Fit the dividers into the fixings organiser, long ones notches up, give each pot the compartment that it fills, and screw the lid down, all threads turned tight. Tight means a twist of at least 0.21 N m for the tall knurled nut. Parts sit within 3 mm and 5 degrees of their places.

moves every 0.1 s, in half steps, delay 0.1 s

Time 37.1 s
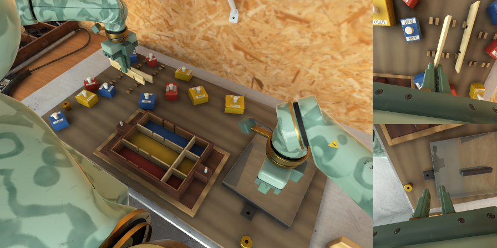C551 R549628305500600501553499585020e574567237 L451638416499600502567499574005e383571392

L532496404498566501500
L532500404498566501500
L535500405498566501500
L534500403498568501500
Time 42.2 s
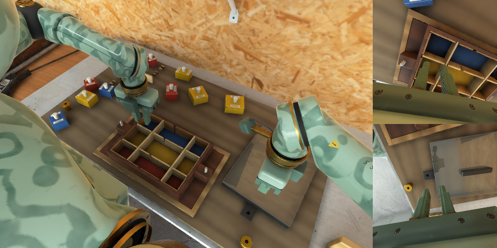C551 R549628305500600501553499585020e574567237 L471642364500600501593500464024e405577392

L475496603500442500500
L475500603500442500500
L472500602501444502500
L472500602501444502500
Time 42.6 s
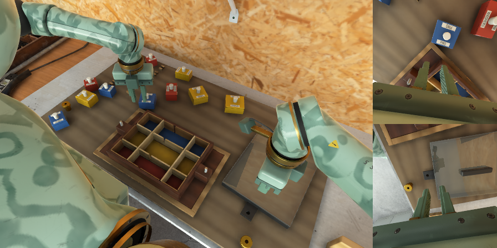C551 R549628305500600501553499585020e574567237 L465641389500600500599500510024e393575392

L474498601501442502500
L474498601502442499500
L474498601502444499500
L474500601502444499500
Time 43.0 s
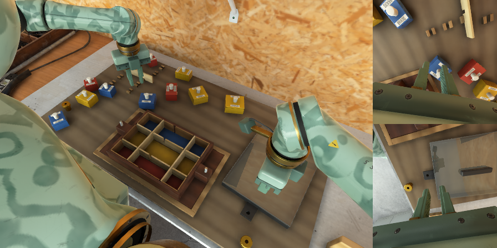C551 R549628305500600501553499585020e574567237 L460641408499600500589501545024e390574392

L475500603501444502500
L475502603501444502500
L476508598503452501500
L477520590502466499500
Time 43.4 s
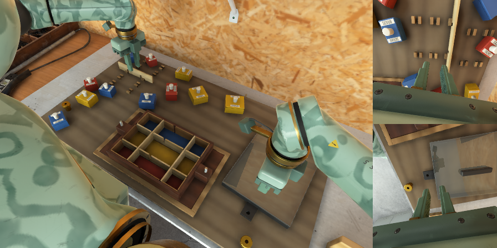C551 R549628305501600501553499585020e574567237 L454641429499600499564501577024e392575392

L482532568502480499500
L494538535503492501500
L501532509
hold
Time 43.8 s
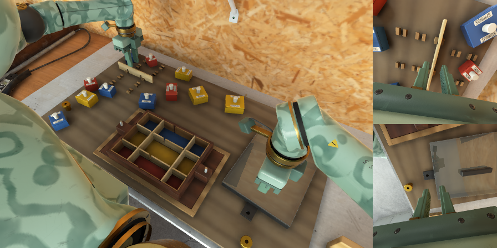C551 R549628305501600501553499585020e574567237 L451648441499600500554501584024e399579392

hold
hold
hold
hold
R499502517500502500516 L499514498
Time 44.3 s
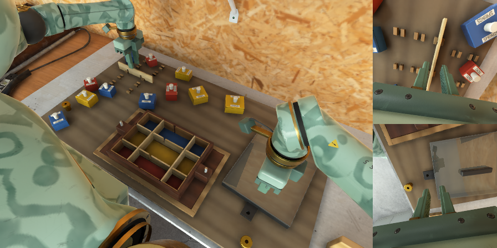C551 R549628305500600501553499585020e574567237 L452649441499600501554500584024e399580392

R499504540500504500500 L499530498
R500508571501514502500 L500538500
R499508595504524502500 L500534500e507512500
R497510608505536504500 L500522500e504506500
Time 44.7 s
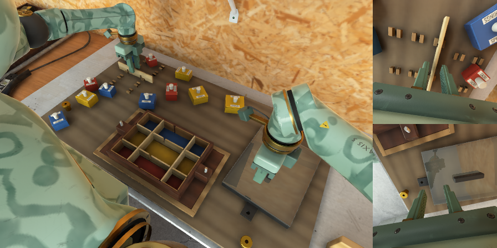C551 R549629315500600501559500581036e575566245 L452655441499600500554500584024e400583392

R498512613506542506500 L497510499499498498476e502502499
R498512617508544505500
R498512617508544505500 L499500498500500500500
R496514618509546504500
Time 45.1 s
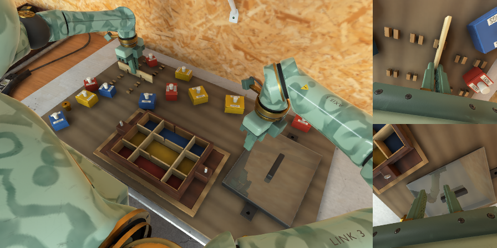C551 R549631339497600505579500561036e574567266 L451657441499600500554500584005e401584392

R497514620509546504500
R498514617508546502500
R498516617510546501500 L499496498
R500518616510546501500 L499484498
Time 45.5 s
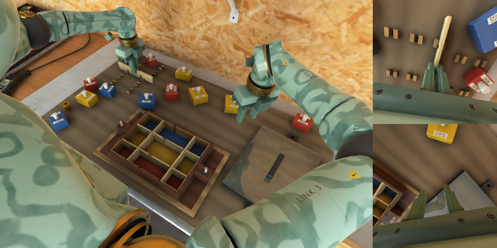C551 R548635363496599510595501532036e567572285 L452657441499600500554500584005e401584392

R500518616510544501500 L499464498
R499520612509540499500 L501436494
R498522603508532497500 L504416483
R499522577506520498500 L513422454500496500500
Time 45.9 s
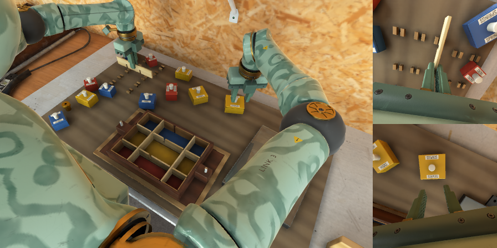C551 R548639387499599516600501503036e554577304 L452648440499600501554500584005e399580392

R499522548 L525440423500488500500
R502512522 L532464404498474501500
R503504508 L535482398498458501500e487466499
R501498502502502499500 L534494396497446499500e497468499
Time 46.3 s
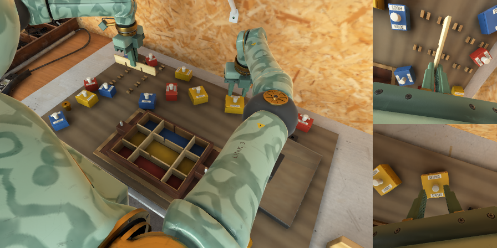C551 R548643396500598517600501497036e541581314 L457637425499600501542499591005e392572392

L534498396497442499500
L534498396497440499500
L536498395498440501500
L534500396498440501500
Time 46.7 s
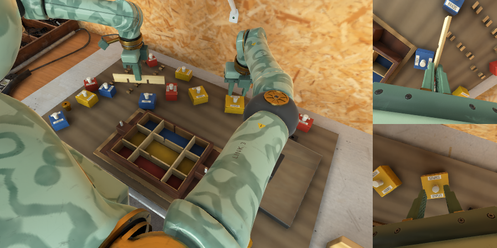C551 R548643396500598518600501496036e541581314 L464637404500600501502499600005e393566392

L534500396498442501500
L534498396498442501500
L534498396500440500500
L535498398500440500500
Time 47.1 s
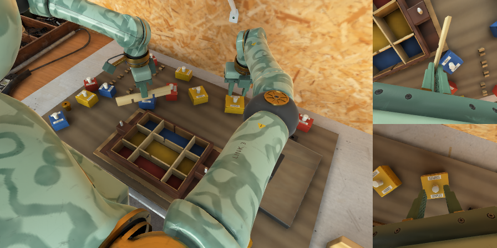C551 R548643396500598518600500496036e541581314 L471637383499600501461499592005e401560391

L535498398499440498500
L533500399497442499500
L532502397499446498500
L533510402500456500500
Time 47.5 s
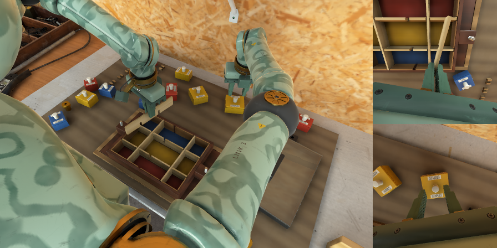C551 R548643396500598518600500496036e541581314 L478637362499600501427499568005e414553387

L530520413500470500500
L519528441
R500500500 L509530466499496498500
L503518486
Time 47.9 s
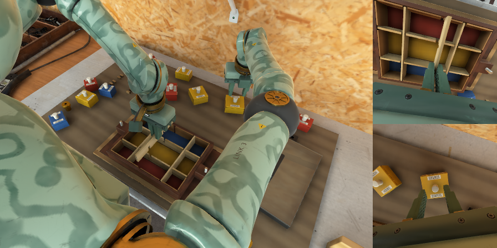C551 R548643396500598518600501496036e541581314 L483642346499600501416499554005e429550381

hold
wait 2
L498500501
hold
L500502500
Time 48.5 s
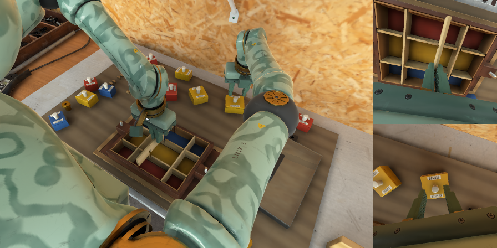C551 R548643396500598518600501496036e541581314 L483643345500600501416500554005e431552380

L499504498
L497508499
L497514499
L500520500
